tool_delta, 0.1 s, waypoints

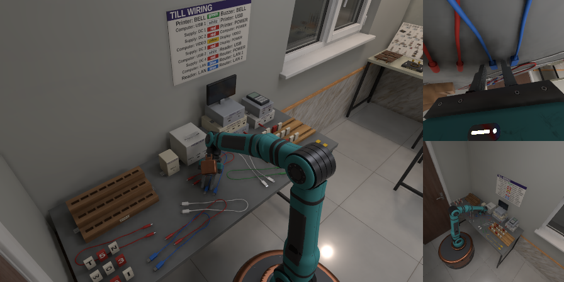R -17 989 839, -18 74 -64, 96 1 -26, 33. Camera 1807, 0 64 77, 100 0 0

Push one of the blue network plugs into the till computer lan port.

R500500500500500500467
